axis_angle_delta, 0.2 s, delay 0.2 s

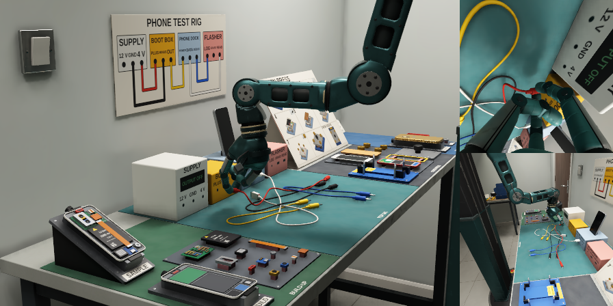R 442 121 53, 49 -10 -87, 85 -16 50, 19, tips 0 30 107, 6 3 153, -15 9 156. Base. Camera -381 1265 454, 57 -79 -22, -81 -59 -1

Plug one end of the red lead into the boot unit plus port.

position: 1.8 0.4 -2.1; rotation: 0.80 0.55 0.24 0.7; gripper: 0.4; thumb: 0.0 0.0 0.0; index: -1.2 -0.7 -0.7; middle: 1.7 -1.0 -0.9
base: 0.0 0.0 0.0
